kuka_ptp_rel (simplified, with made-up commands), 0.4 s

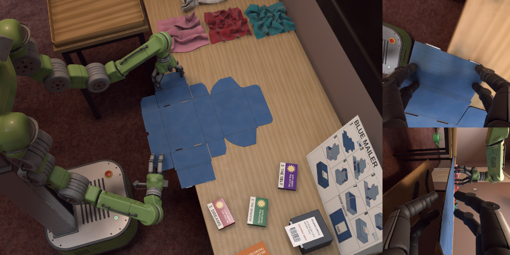R joints 30 -16 37 57 123 -124 -61, 451 -129 763, 30 94 -14, 4 13 99, 26, tips 18 -21 146, 18 21 146, -18 21 146, -18 -21 147. L joints 6 22 22 67 57 -144 -109, 582 251 777, 0 0 -100, 94 34 0, 100, tips 18 58 147, 18 -58 146, -18 -58 146, -18 58 146. Torso joints 617. Base. Camera 529 -974 2398, 5 50 -86, 97 -24 -9

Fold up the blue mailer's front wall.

R: PTP_REL {A1 -2.79, A2 -0.05, A3 -0.21, A4 0.27, A5 -0.63, A6 1.62, A7 -0.77}
R: GRIP(26.6)
L: GRIP(100.5)
L: SET_index({index_x 0.0, index_y 0.9, index_z 0.8})
L: SET_middle({middle_x 0.0, middle_y 0.9, middle_z 0.7})
